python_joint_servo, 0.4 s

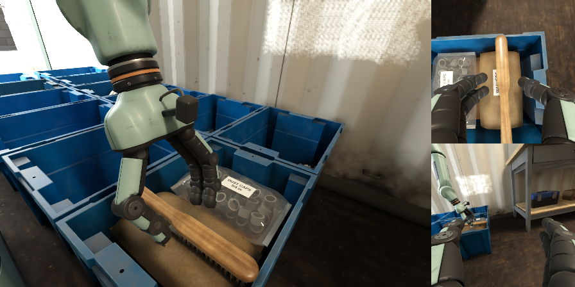R joints 27 68 11 90 43 72 -75, 635 -57 515, 17 98 -11, 96 -19 -19, 152, tips 0 -92 177, 15 90 178, -15 90 178. L joints 42 47 -2 132 4 -32 57, 426 428 339, 36 0 -93, 2 -100 0, 61, tips 0 42 177, 15 -41 178, -15 -41 178. Torso joints 179. Camera 591 273 567, -52 72 -47, 80 60 4
right.servo_j([0.469, 1.180, 0.199, 1.576, 0.757, 1.256, -1.311])
right.gripper.move(0.152)
right.move_thumb(0.000, -0.092, 0.177)
right.move_index(0.015, 0.090, 0.178)
right.move_middle(-0.015, 0.090, 0.178)
left.servo_j([0.727, 0.821, -0.038, 2.298, 0.074, -0.559, 0.996])
left.gripper.move(0.061)
left.move_thumb(0.000, 0.042, 0.177)
left.move_index(0.015, -0.041, 0.178)
left.move_middle(-0.015, -0.041, 0.178)
torso.move(0.179)

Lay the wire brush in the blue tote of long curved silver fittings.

right.servo_j([0.469, 1.180, 0.200, 1.575, 0.756, 1.257, -1.311])
left.servo_j([0.723, 0.867, -0.040, 2.264, 0.086, -0.578, 0.997])
left.gripper.move(0.046)
left.move_thumb(0.000, 0.034, 0.177)
left.move_index(0.015, -0.033, 0.178)
left.move_middle(-0.015, -0.033, 0.178)
